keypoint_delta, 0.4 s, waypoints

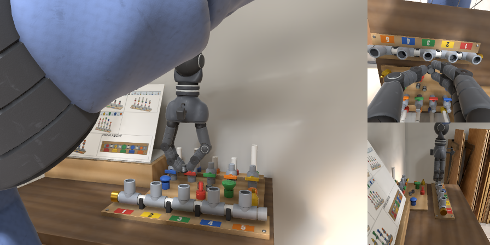R 4 208 728, -3 100 2, -96 -4 27, 7, tips 0 -14 176, 15 15 178, -15 16 177. Camera 1168, 0 14 99, 100 1 0

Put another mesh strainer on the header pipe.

R498514478493500502507500498t500509496i500491497m500495498
